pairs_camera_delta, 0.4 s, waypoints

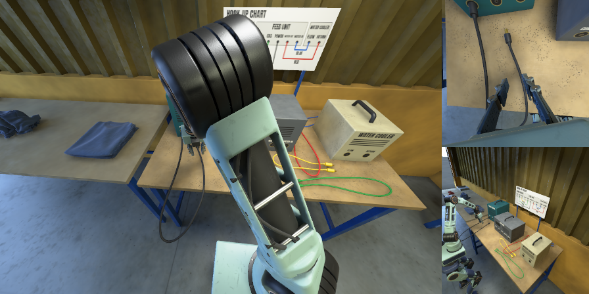R -116 21 729, -5 50 86, 98 -16 15, 38. Base. Camera 663, 0 -69 -72

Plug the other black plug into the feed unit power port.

position x=-23 y=-74 z=+74 rotation rx=+10.7 ry=-1.6 rz=+1.6
